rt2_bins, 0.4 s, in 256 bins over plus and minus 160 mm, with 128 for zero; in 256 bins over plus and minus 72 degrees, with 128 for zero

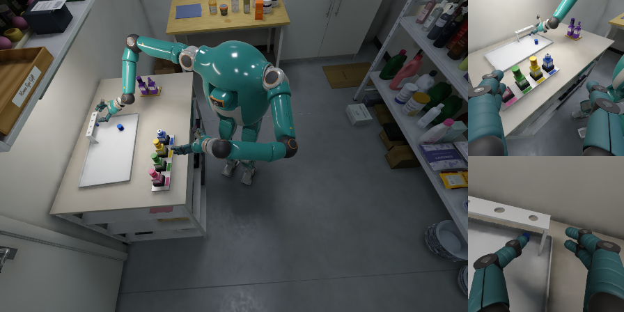R 425 -726 902, 54 -74 -39, -72 -65 24, 60, tips 0 -39 145, 12 38 146, -12 38 147. L 459 -6 1097, -16 -87 -47, -97 22 -8, 126, tips 0 75 145, 12 -74 147, -12 -74 147. Base. Camera 853 464 1874, -45 -27 -85, -44 89 -5

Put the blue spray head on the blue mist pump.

0 141 110 123 128 128 128 134 128 128 128 128 128 128 128 128 128 128 128 128 128 128 128 0 128 128 128 128 128 128 128 128 128 128 128 128
